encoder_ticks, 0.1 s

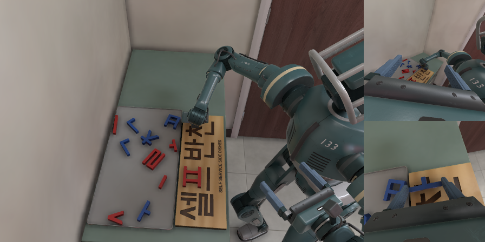R joints 32 76 -58 119 -128 112 157, 276 -464 857, -27 -57 -77, -90 43 0, 83. L joints 50 37 0 122 -61 75 -13, 346 124 1291, 5 -100 -7, -100 -5 0, 110. Torso joints 400. Base. Camera 744 367 1946, -29 -58 -76, -91 42 2
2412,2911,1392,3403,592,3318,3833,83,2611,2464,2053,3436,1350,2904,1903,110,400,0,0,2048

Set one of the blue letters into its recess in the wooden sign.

2401,2919,1393,3400,605,3309,3858,73,2611,2464,2053,3436,1351,2904,1903,110,400,0,0,2048
